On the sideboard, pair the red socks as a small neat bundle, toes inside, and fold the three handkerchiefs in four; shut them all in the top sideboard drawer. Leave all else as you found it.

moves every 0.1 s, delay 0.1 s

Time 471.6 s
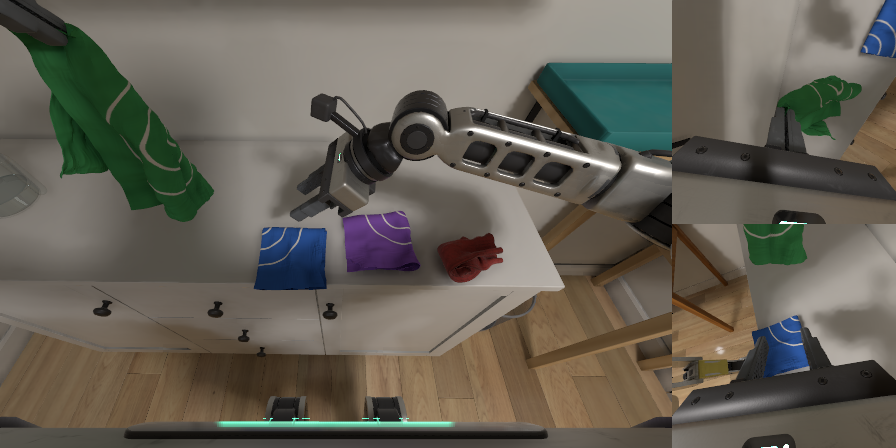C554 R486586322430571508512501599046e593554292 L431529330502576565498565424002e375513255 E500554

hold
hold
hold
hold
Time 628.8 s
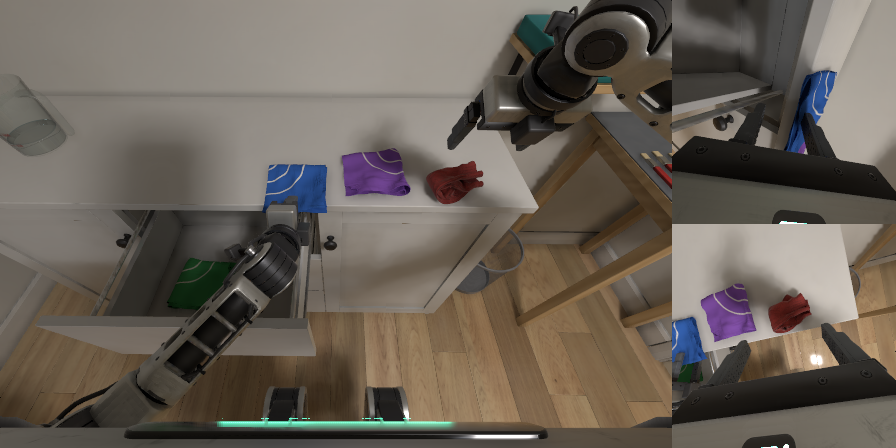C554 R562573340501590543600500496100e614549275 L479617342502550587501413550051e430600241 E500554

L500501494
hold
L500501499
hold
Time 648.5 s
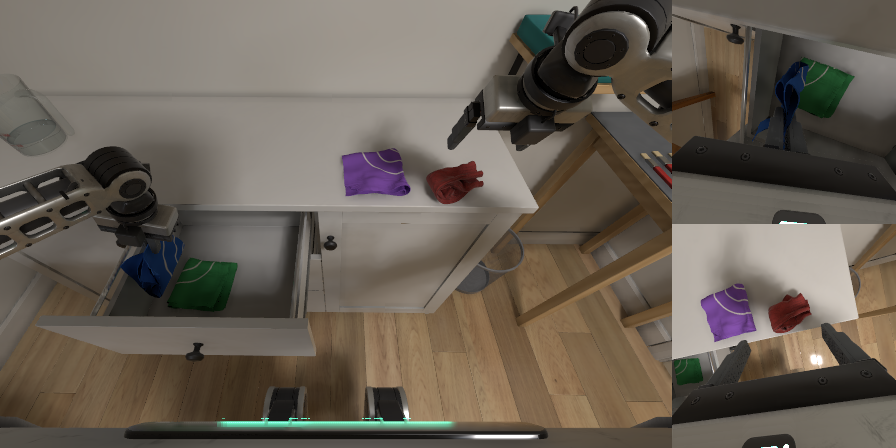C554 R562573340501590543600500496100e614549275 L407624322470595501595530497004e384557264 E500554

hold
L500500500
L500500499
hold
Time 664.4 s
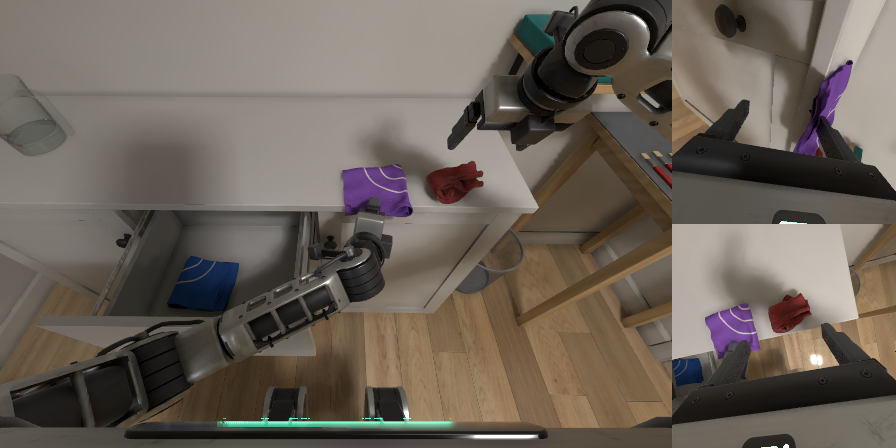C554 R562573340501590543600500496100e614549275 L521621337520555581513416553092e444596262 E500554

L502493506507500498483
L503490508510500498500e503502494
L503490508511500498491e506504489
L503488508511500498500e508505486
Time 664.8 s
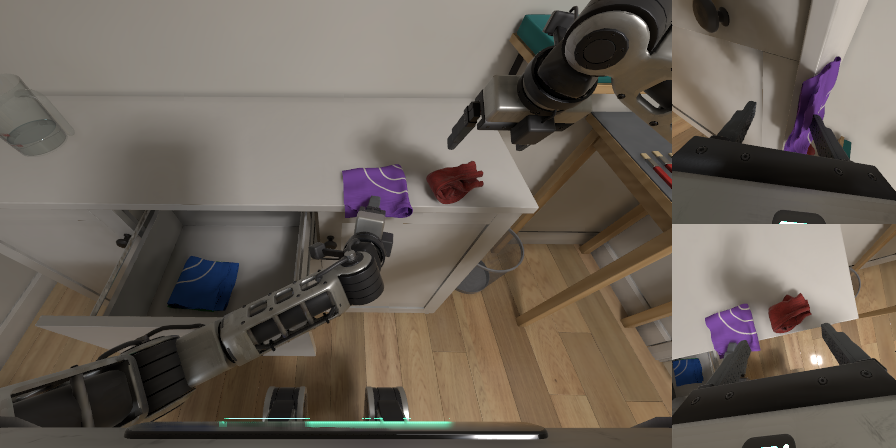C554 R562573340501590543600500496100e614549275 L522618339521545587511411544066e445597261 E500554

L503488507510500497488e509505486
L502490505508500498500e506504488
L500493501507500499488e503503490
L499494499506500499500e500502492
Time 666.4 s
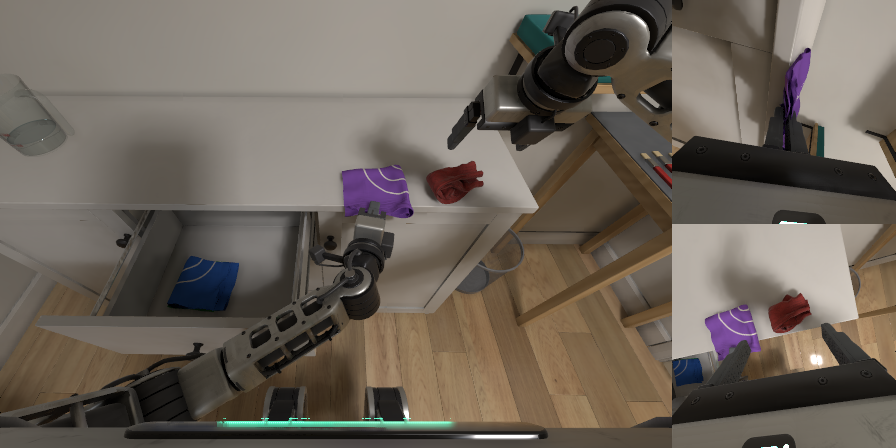C554 R562573340501590543600500496100e614549275 L522611340523524594505403523005e447600251 E500554

hold
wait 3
L499496500497500501500
L499492500494500502500
L499489501492500502500
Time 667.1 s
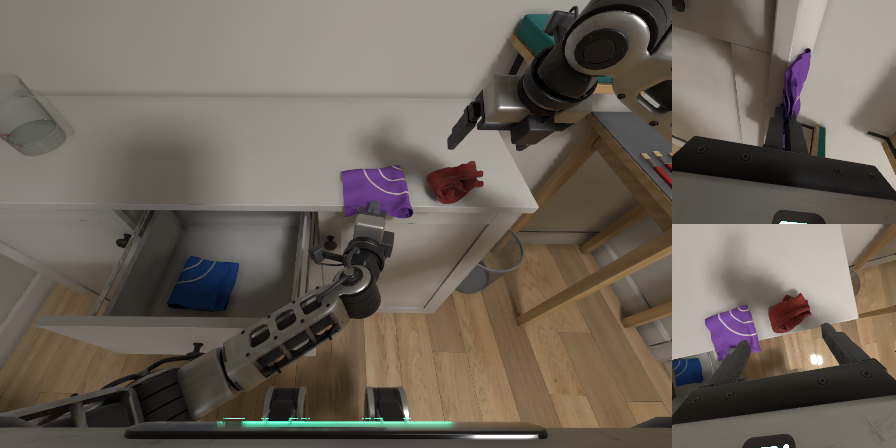C554 R562573340501590543600500496100e614549275 L522610340523527594506404526005e447600251 E500554

L499489501493500502500
L499489501493500502500
L499490501493500501500
L499490501493500501500
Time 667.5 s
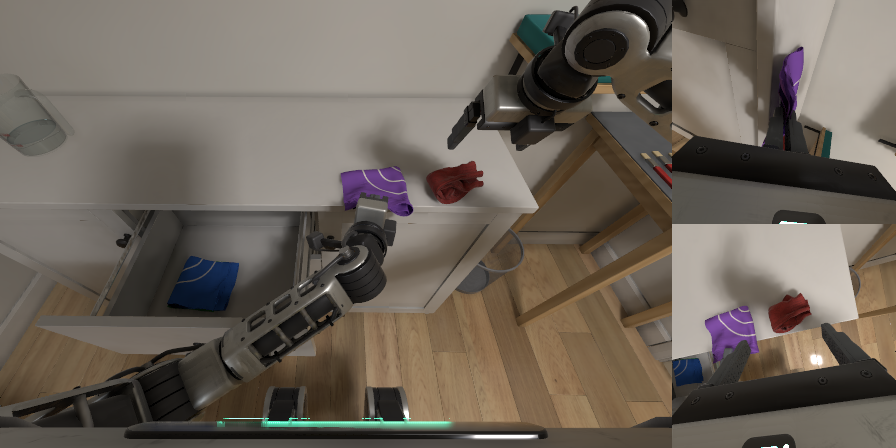C554 R562573340501590543600500496100e614549275 L521606340522538590509407536005e448599254 E500554

L499490501493500502500
L499490501492500502500
L499491501493500502500
L500494500496500501500
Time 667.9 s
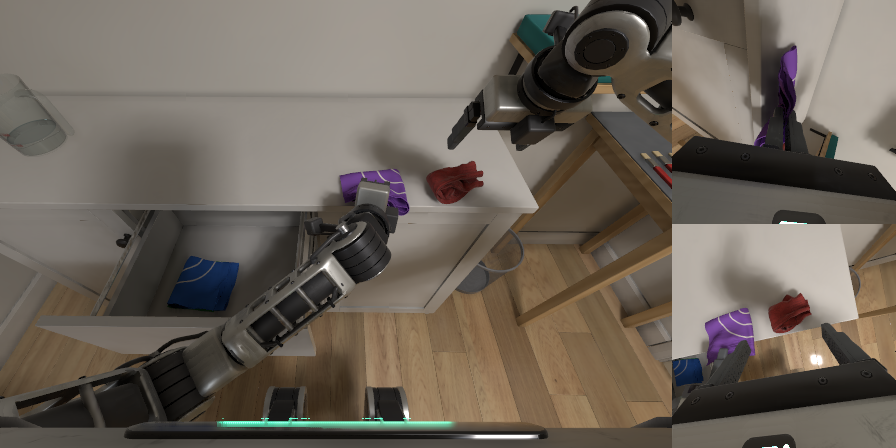C554 R562573340501590543600500496100e614549275 L521602340521548585511412546005e451598257 E500554

hold
L500500500
hold
hold
hold
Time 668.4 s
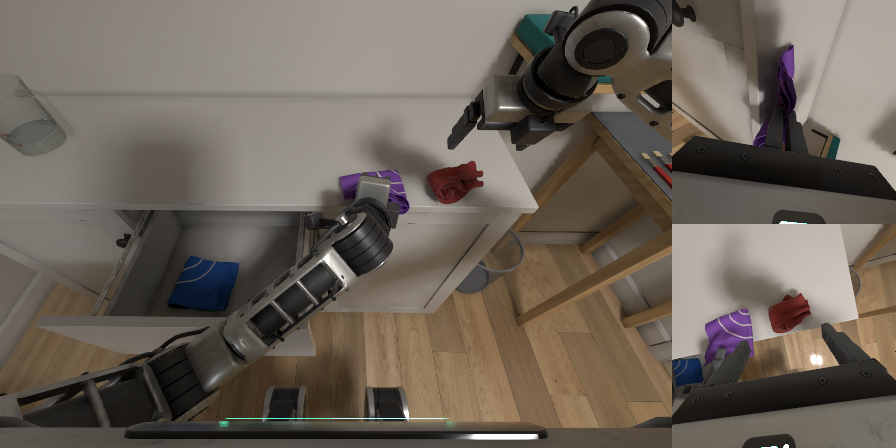C554 R562573340501590543600500496100e614549275 L521601340521550584512413548005e452598258 E500554

hold
L496494500495500501500e500497507
L492489500491500502500e502495512
L490486500490500503500e505495513
L490487499490500503500e506495512
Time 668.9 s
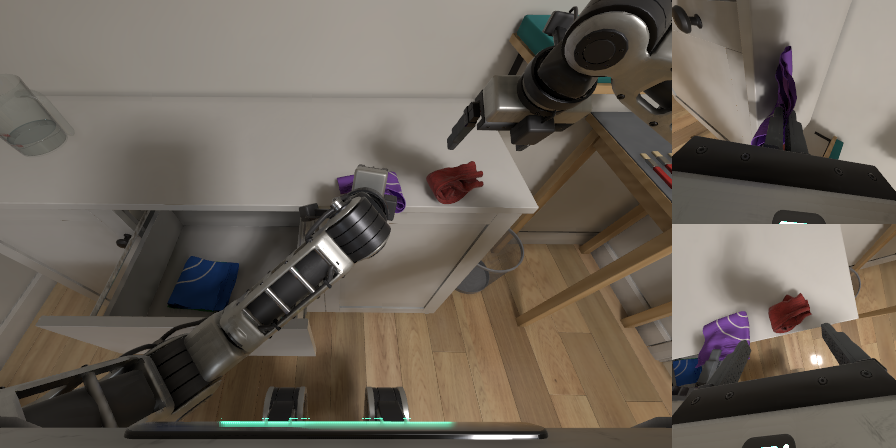C554 R562573340501590543600500497100e614549275 L519598340520557580513418555005e452597261 E500554

L490486499490499502500e507494513
L490487499490500502500
L490487499490500503500
L490487499490500503500
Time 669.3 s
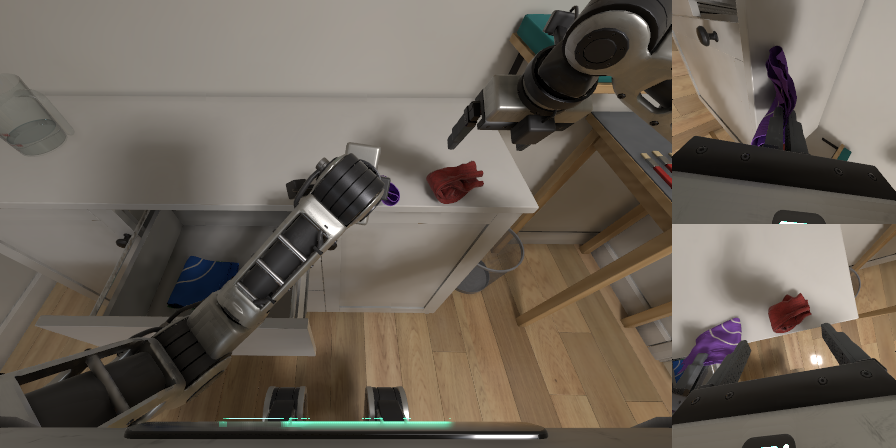C554 R563573340501590543600500496100e614549275 L514592340518568571516427566005e455594266 E500554

L490487499489500502500
L489487499490501503500
L482491497492504505500
L475495494494508506500
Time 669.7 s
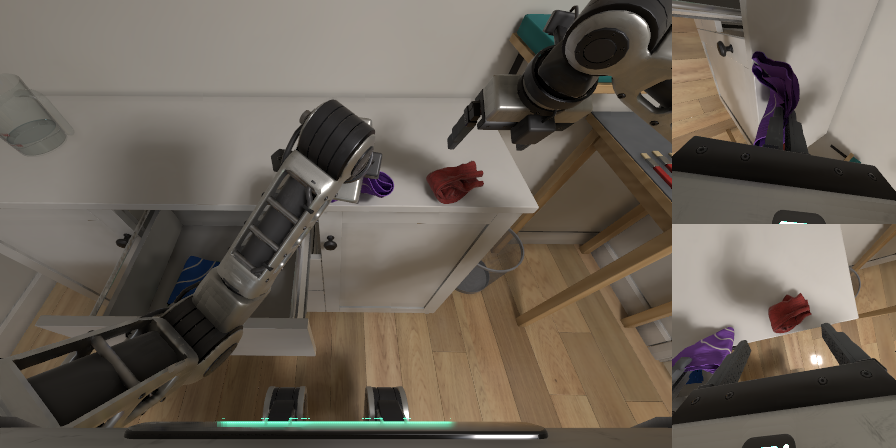C554 R562573340501590543600500496100e614549275 L510586339515579560520438576005e458590272 E500554

L471497493495510506500
L470497493495511506500
L471497493494511507500e478497507
L471497493494511507500e478496508
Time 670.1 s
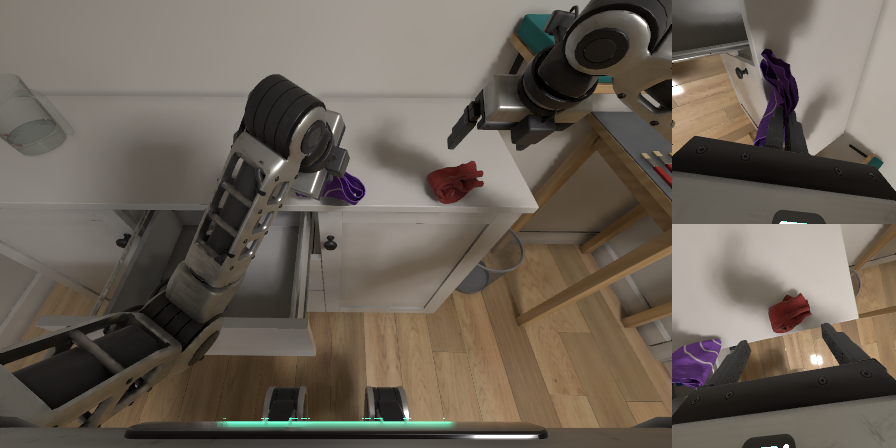C554 R562573340501590543600500497100e614549275 L497585337516584551537446576005e452590274 E500554

L471496493495511507500e472493510
L471497493495511507500e458487515
L470497493495511507500e449480516
L470497492494510506500e452478513
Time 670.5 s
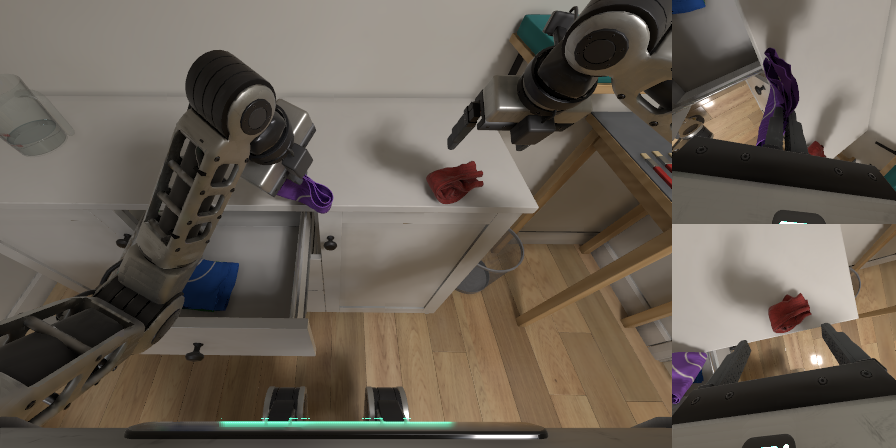C554 R562573340501590543600500497100e614549275 L485583334515589543554457572005e439587279 E500554

L471496492494511506500e458479508
L472497493495511506500e463480504
L471497493495511506500e467481501
L472498492494511507500e468480500
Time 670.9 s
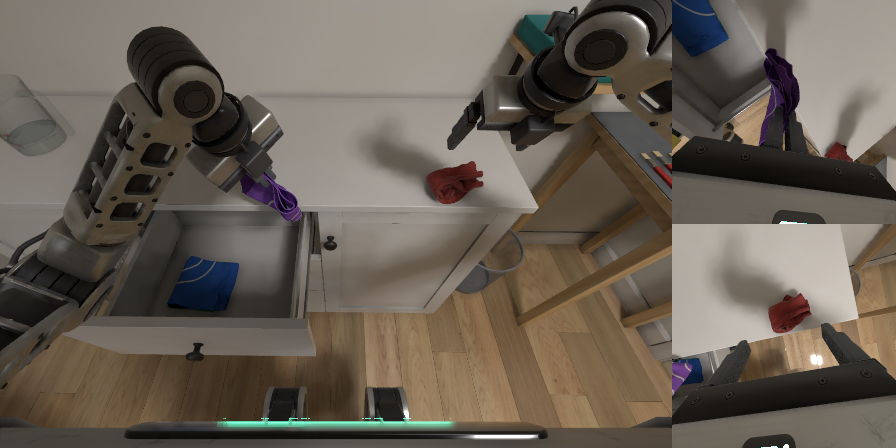C554 R562573340501590543600500497100e614549275 L472582331513593534569467565005e420578282 E500554

L474501494494511507500e469479499
L476505495495512507500e471480497
L476507496495512507500e474481495
L476507496494512507500e476480495
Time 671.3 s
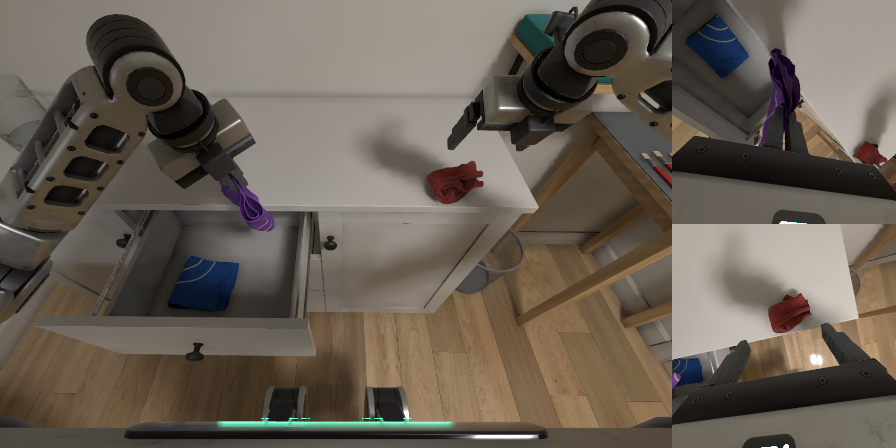C554 R563573340501591542600500496100e614549275 L461583328508597525582479554005e406569282 E500554

L477508496494512507500e478480495
L477508496495512507500e479480494
L477507496495511507500e482481494
L476507496494511507500e483481494
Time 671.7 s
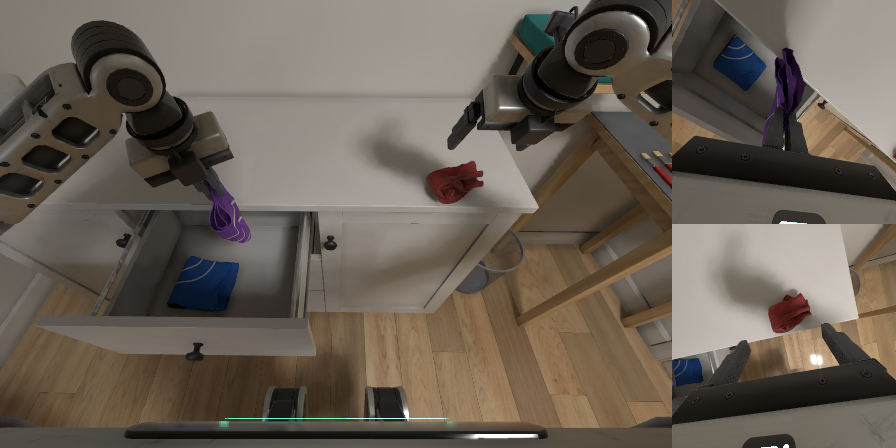C554 R562573340501591543600500496100e614549275 L451586326501599516591492540005e397561279 E500554

L477507496494512507500e485482494
L477507496495512507500e486482494
L477507496495512507500e488484494
L476507496495512507500e491489494
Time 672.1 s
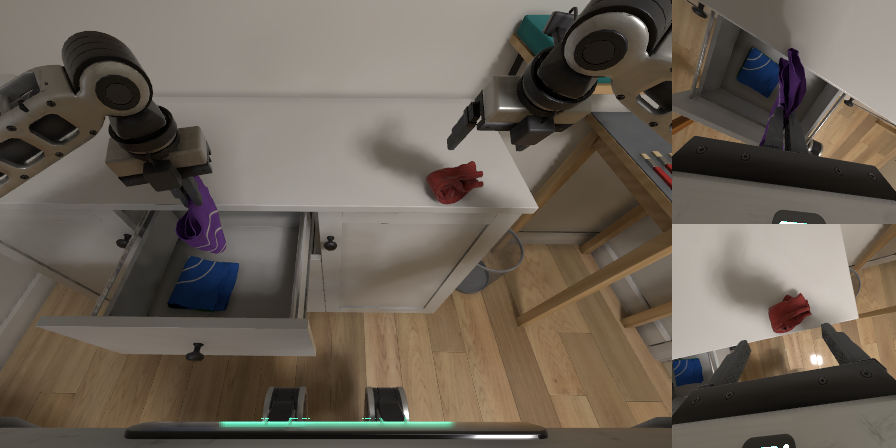C554 R562573340501590543600500496100e614549275 L441590325493599509597504524005e390553277 E500554

L477507496495512507500
L477507496495511507500
L477507495494511508500
L477508496495511507500
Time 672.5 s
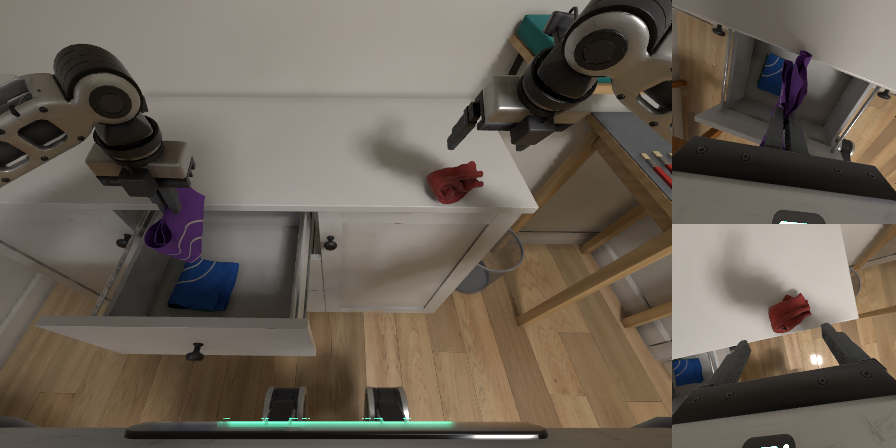C554 R562573340501590543600500496100e614549275 L431593323484599503599516506005e387549274 E500554

L479514498497507505500
L481521499499503504500
L483524500500501504500
L483525500500500503500
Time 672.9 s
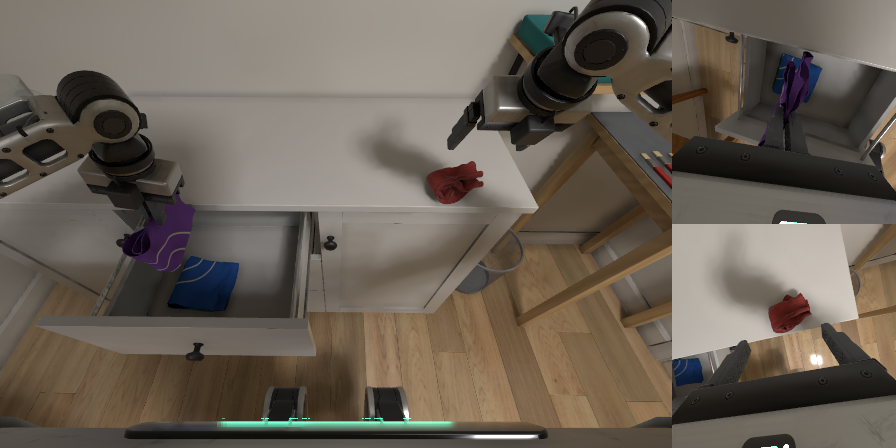C554 R562573340501590543600500496100e614549275 L422600322477597501597523497005e384549271 E500554

L482524501500500503500
L482524501500500503500
L483524500501500503500
L483524500501500503500
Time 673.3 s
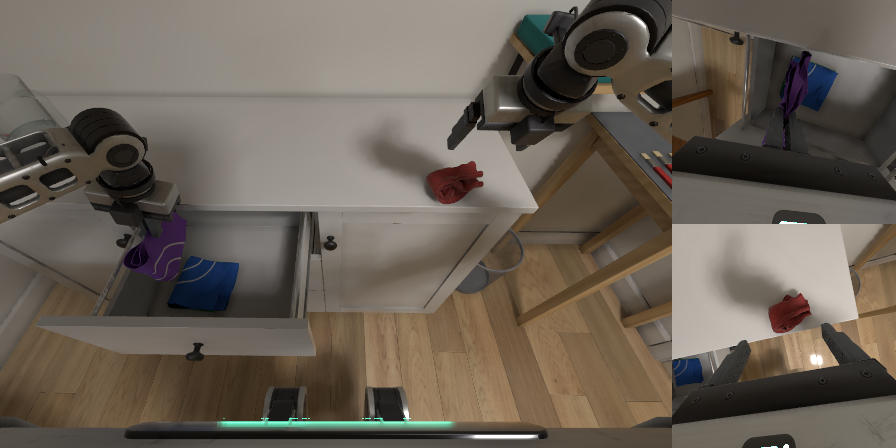C554 R562573340501590543600500496100e614549275 L414610323473596500596527497005e383551268 E500554

L483524500500500503500
L484522501500500503500
L490514500
hold
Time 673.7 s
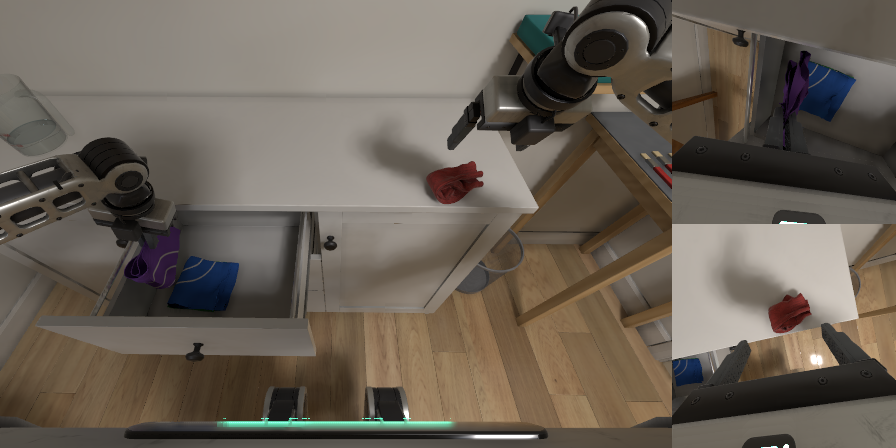C554 R562573340501590543600500496100e614549274 L407620323469595501595531497005e383553265 E500554

hold
hold
hold
hold
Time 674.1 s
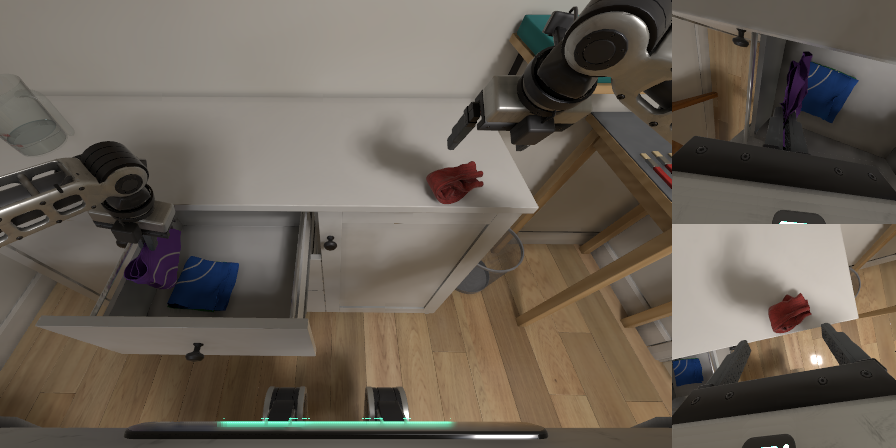C554 R562573340501590543600500496100e614549275 L407620323469595501595531497005e383553265 E500554

L500499501
hold
hold
hold
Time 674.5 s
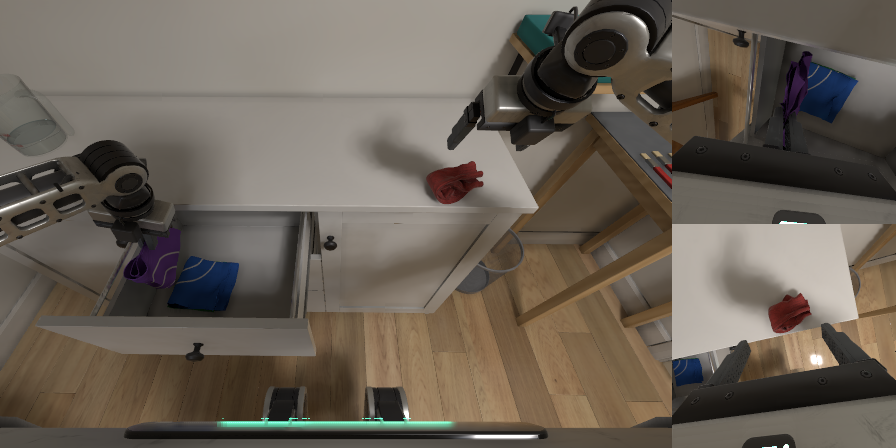C554 R562573340501590543600500496100e614549275 L407620323469595501595531497005e383553265 E500554

hold
hold
hold
hold
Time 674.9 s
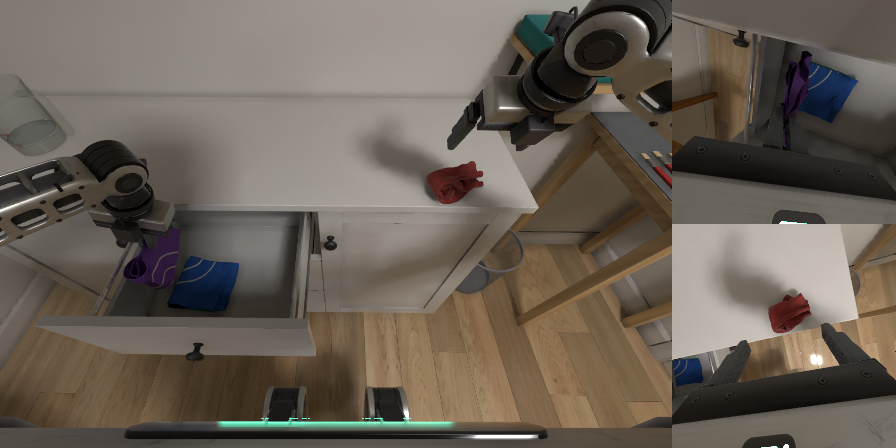C554 R562573340501590543600500496100e614549275 L407620323469595501595531497005e383553265 E500554

hold
hold
hold
hold
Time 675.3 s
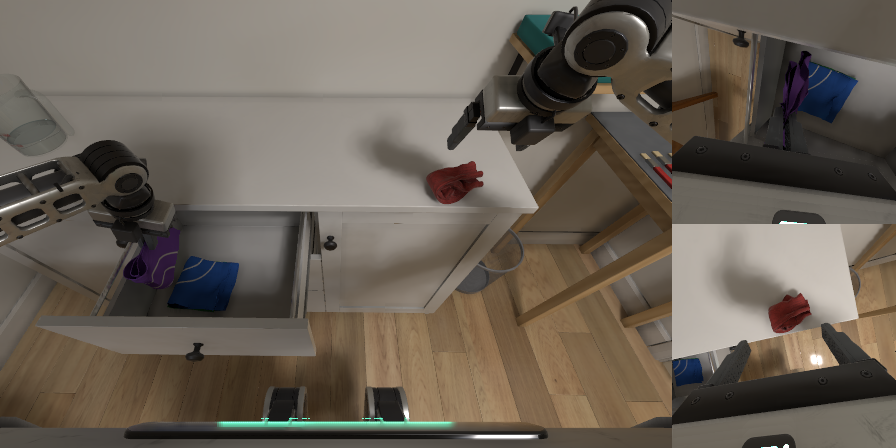C554 R562573340501590543600500496100e614549275 L407620323469595501595531497005e383553265 E500554

hold
L498506500500500501500
L496513500500500502500
L494516501500501503500
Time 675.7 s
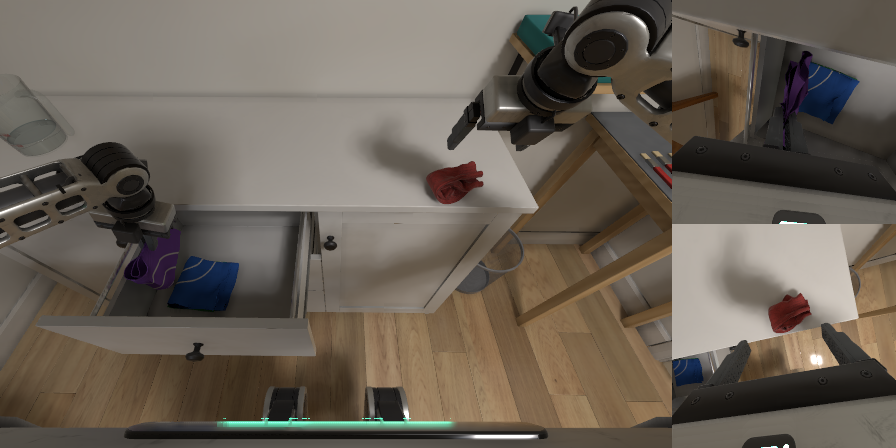C554 R562573340501590543600500496100e614549275 L407622323468595501595532498005e383553265 E500554

L494515501500501503500
L494515501500500502500
L496515501500500502500
L501512501500500504500
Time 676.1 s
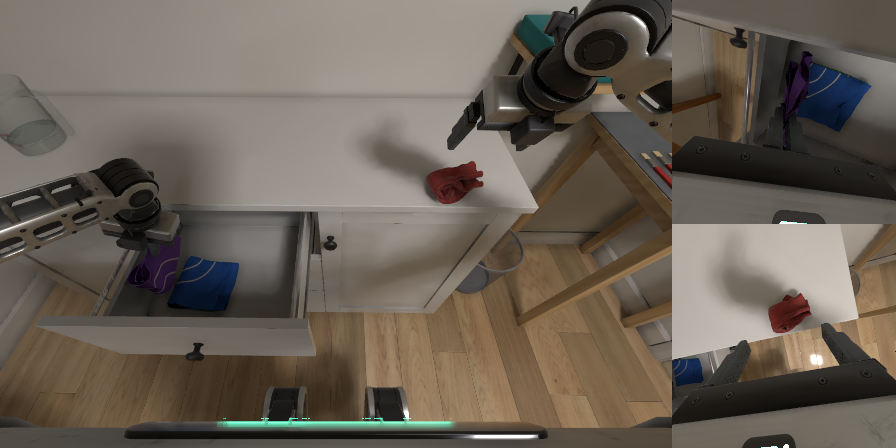C554 R562573340501590543600500496100e614549275 L404629323465594501594535497005e384556266 E500554

L506509501501500505500
L510508501501500505500e508505509
L510508500500500505500
L510507501500500505500
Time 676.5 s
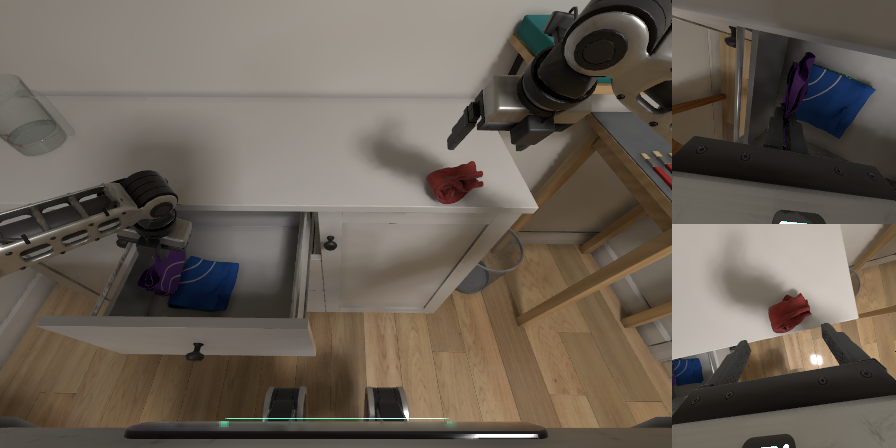C554 R562573340501590543600500496100e614549275 L407633324459591502591541498005e387559268 E500554

L509508500500500505500
L509508500500500505500
L510508500500501505500
L510509500500500504500
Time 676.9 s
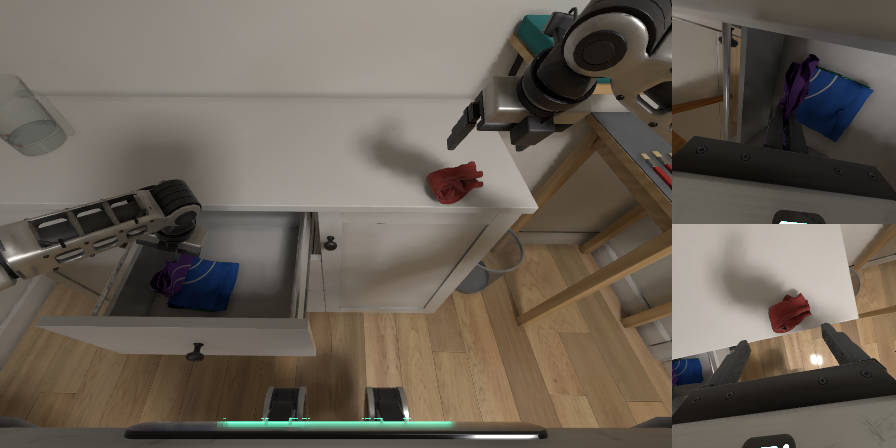C554 R562573340501590543600500496100e614549275 L411636324453588502588547498005e392563272 E500554

L509509500500500504500
L509509500500500504500
L509509500500500503500
L509509500500500503500
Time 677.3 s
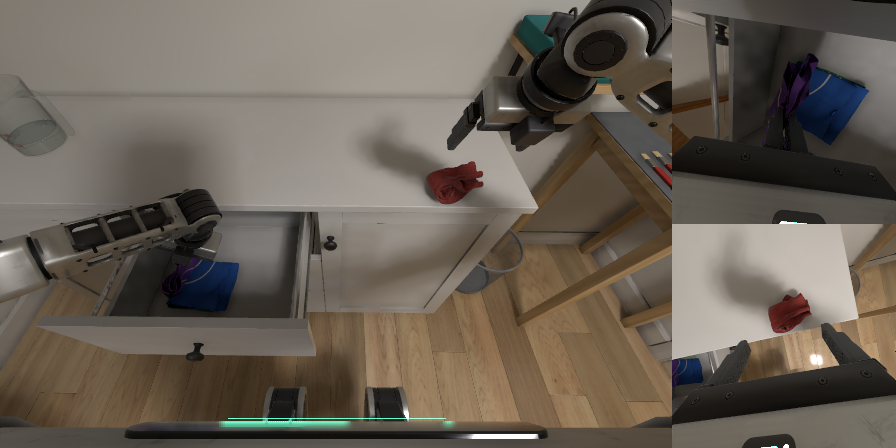C554 R562573340501590543600500496100e614549274 L415640324448585502585552498005e396566274 E500554

L509509499500500504500
L510509499500500504500
L509509500500500504500
hold
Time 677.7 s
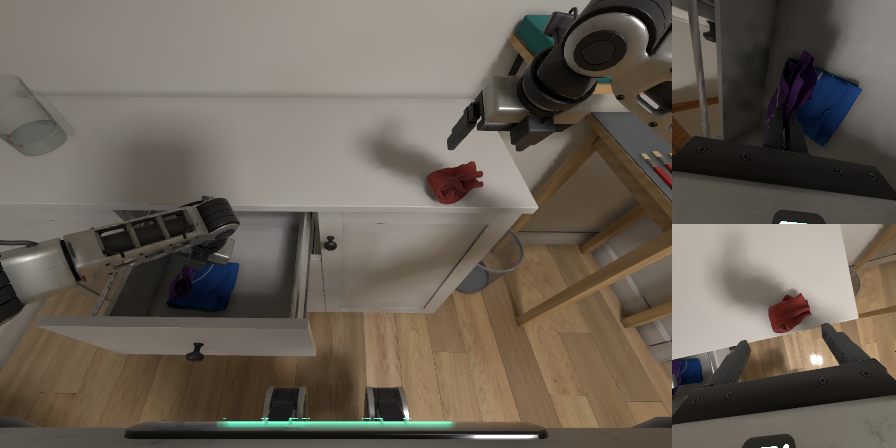C554 R562573340501590543600500496100e614549274 L419644324444583502583556498005e401570277 E500554

L502502500
hold
hold
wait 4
L502503500500500501500
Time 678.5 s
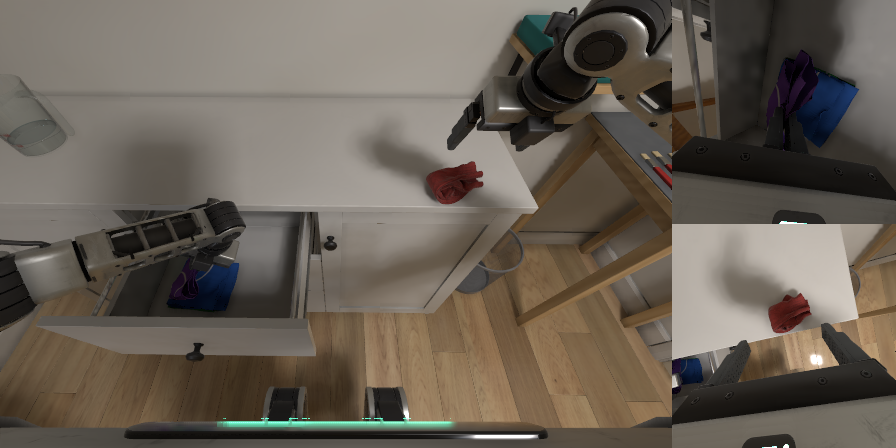C554 R562573340501590543600500496100e614549274 L420645324443582502582557498005e403571277 E500554

L505507499500500502500
L507509499
L507509499500501502500
L506509500500500502500
